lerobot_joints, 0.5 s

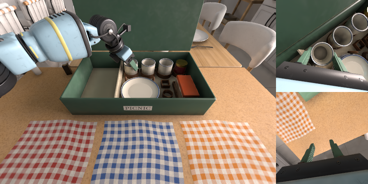R joints 141 73 -78 102 -80 113 -43, 466 -441 186, 1 0 -100, 96 -27 1, 50. L joints 131 17 -94 65 -83 60 -3, 709 35 67, 30 -38 -88, -77 -64 1, 65. Torso joints 243. Base. Head 0 48. Camera 242 0 391, 67 0 -74, 0 -100 0
{"right_j1.pos": 140.6, "right_j2.pos": 73.3, "right_j3.pos": -77.9, "right_j4.pos": 102.3, "right_j5.pos": -80.2, "right_j6.pos": 113.0, "right_j7.pos": -43.0, "right_grip.pos": 45, "left_j1.pos": 130.9, "left_j2.pos": 17.0, "left_j3.pos": -93.9, "left_j4.pos": 65.0, "left_j5.pos": -83.4, "left_j6.pos": 60.5, "left_j7.pos": -3.1, "left_grip.pos": 59, "t1.pos": 243.4, "forward.pos": 0.0, "left.pos": 0.0, "turn_left.pos": 0.0, "pan.pos": -0.1, "tilt.pos": 48.1}

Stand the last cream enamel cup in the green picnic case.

{"right_j1.pos": 140.6, "right_j2.pos": 73.3, "right_j3.pos": -77.9, "right_j4.pos": 102.3, "right_j5.pos": -80.2, "right_j6.pos": 113.0, "right_j7.pos": -43.0, "right_grip.pos": 45, "left_j1.pos": 130.9, "left_j2.pos": 17.0, "left_j3.pos": -93.9, "left_j4.pos": 65.0, "left_j5.pos": -83.4, "left_j6.pos": 60.5, "left_j7.pos": -3.0, "left_grip.pos": 72, "t1.pos": 243.4, "forward.pos": 0.0, "left.pos": -0.2, "turn_left.pos": 0.0, "pan.pos": 0.0, "tilt.pos": 48.1}
